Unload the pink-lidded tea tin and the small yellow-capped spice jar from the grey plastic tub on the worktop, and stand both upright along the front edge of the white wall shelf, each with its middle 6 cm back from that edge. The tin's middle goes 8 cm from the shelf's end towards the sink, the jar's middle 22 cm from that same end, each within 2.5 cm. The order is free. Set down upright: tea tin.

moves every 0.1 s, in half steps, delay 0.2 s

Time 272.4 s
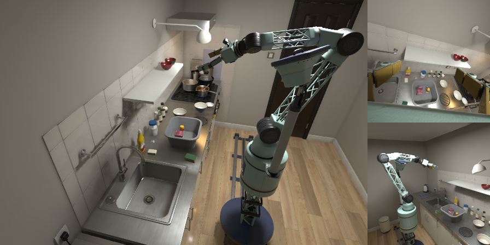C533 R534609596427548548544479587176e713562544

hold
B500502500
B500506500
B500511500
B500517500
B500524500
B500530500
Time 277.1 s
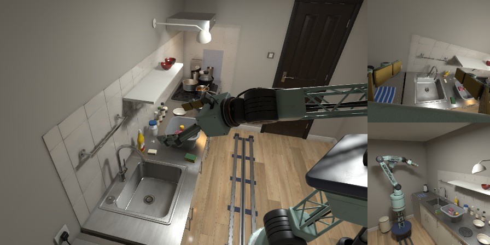C533 R490609415427548548544479587176e669562363

R529408518498510513500
R536380522496514520500
R541362519489518526500
R543358516482520531500
R541358510476520537500
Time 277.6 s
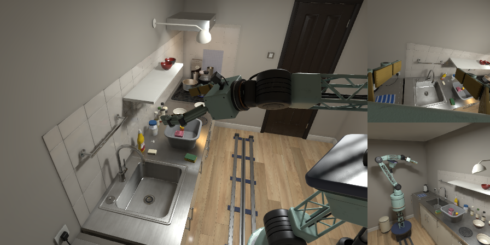C533 R497585419426541553554490584176e676565361

R543358503469520543500
R543362497465518549500
R541370491464514551500
R541384483462510552500
R543394478460508552500
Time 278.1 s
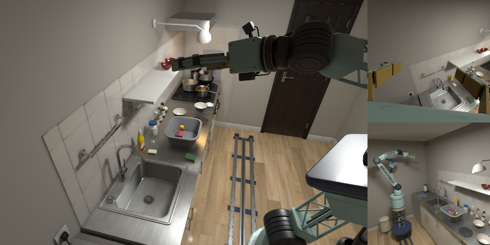C533 R508550419421529554562535570176e684569360

R541408477457506549500
R543418476454504548500
R549430474454502546500
R557446476450502543500
R571468480449502537500e551534497
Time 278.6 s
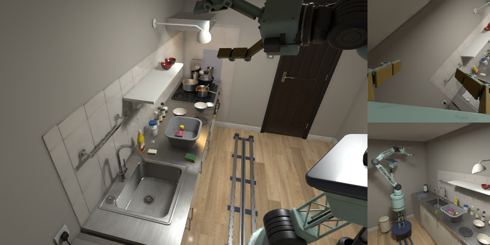C533 R520527412415516550540581543176e692574361

R581484477447504533500e558540505
R593496484446504529500e565546528
R600504484445502525500
R589506491456502520500
R571506507464502513500
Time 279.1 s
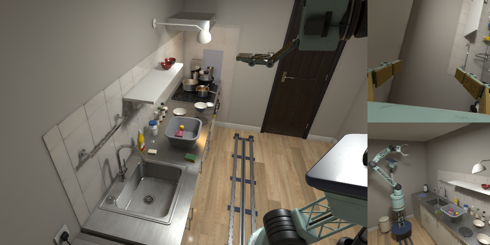C533 R541522407412513546513599497176e708585365

R554504500471500509500
R555504514473502508500
R553504517474502510500
R546504521475502508500
R539504532475500508500
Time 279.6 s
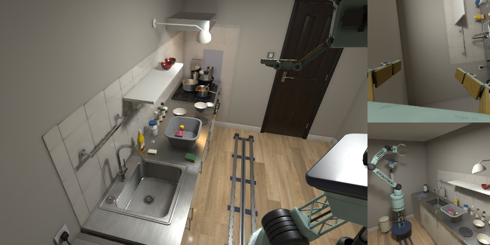C533 R558523409411514543500595469176e717594384

R539504532475500508497
R536504535477502507500
R528506537478502505500
R520508544478502505500
R519508548478504505500
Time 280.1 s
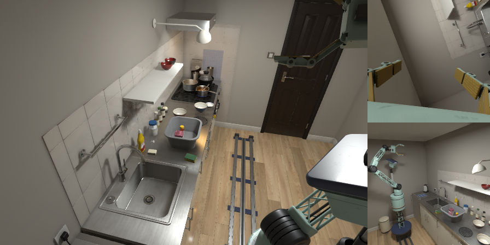C533 R568524417409515539493586450173e717601412

R520506544480504504500
R516508545480504504497
R511512557480504504500
R508514560478502505500
R504514561478502503500
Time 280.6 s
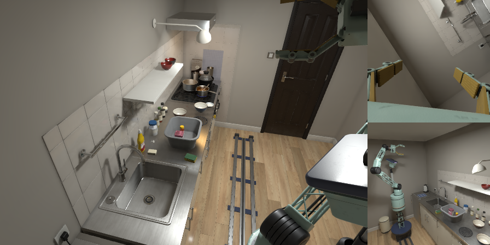C533 R573527430409517537488574434170e710607437

R501516565478504503496
R499518565478504503500
R498522576475506501500
R496526583473506502500
R491526585471506503495
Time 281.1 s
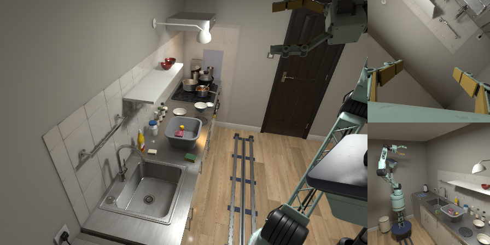C533 R574531447408520533484558420166e695614465

R488528590471506503500
R480530596470506503500
R472530599470506503495
R464528599470506503500
R456526600471506503494
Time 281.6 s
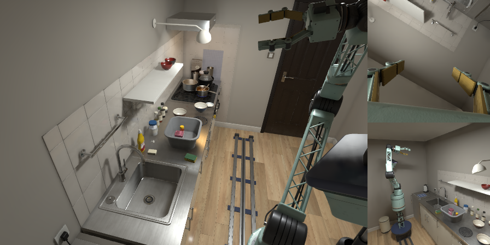C533 R571539471407524528481533408156e673625490

R444524601472506504500
R436522604473506506494
R424520607475506508500
R417516612481506506493
R415514617487506506500
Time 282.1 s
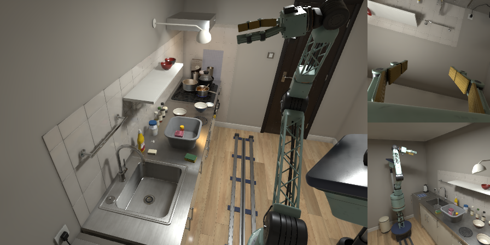C533 R556545498406526522479506403144e644637509

R412514620495506506495
R417518624502506506500
R425524624504506505494
R434532625503506503500
R441542627503506501494
